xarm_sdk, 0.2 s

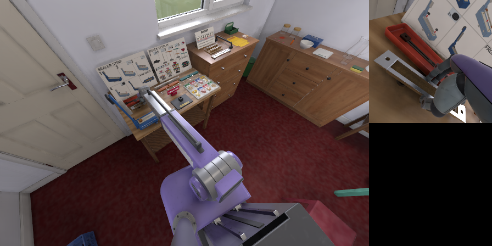R 845 153 28, 0 0 -100, 97 25 0, 30, tips 15 25 121, 24 71 123, 6 71 122, -8 29 72, -16 30 62. Base. Camera 20 142 831, 49 -23 -84, -43 -90 0
arm.set_servo_cartesian([844.6, 153.5, 28.2, 179.8, -0.1, 104.3])
arm.set_gripper_position(277)
arm.move_thumb(15.1, 25.4, 121.4)
arm.move_index(23.6, 70.7, 122.7)
arm.move_middle(6.0, 70.9, 122.0)
arm.move_ring(-8.4, 29.3, 71.6)
arm.move_little(-16.5, 30.3, 62.0)
base.move(0.0, 0.0, 0.0)

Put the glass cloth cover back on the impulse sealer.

arm.set_servo_cartesian([844.3, 153.8, 40.7, 179.8, -0.1, 104.3])
arm.set_gripper_position(144)
arm.move_thumb(18.1, 50.4, 111.4)
arm.move_index(22.6, 57.7, 119.7)
arm.move_middle(6.1, 58.0, 118.0)
arm.move_ring(-8.4, 28.3, 67.6)
arm.move_little(-16.5, 29.9, 59.1)
base.move(-0.1, -0.1, 0.0)
